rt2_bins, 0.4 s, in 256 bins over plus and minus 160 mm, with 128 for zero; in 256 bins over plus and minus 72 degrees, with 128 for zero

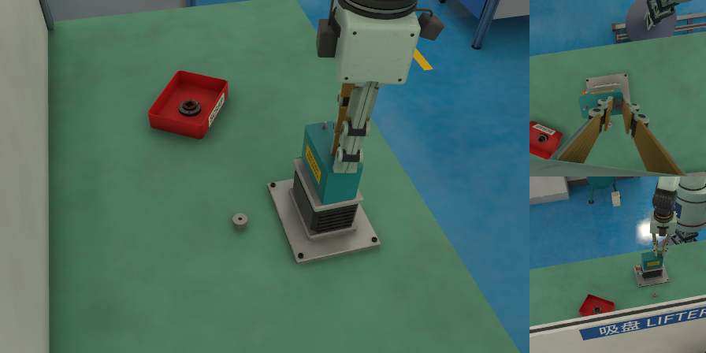R 515 422 200, 0 0 -100, -87 50 0, 24. Base. Camera 102 818 732, 58 -36 -73, -50 -87 3

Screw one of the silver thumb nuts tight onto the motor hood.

0 128 128 128 128 128 67 254 128 128 128
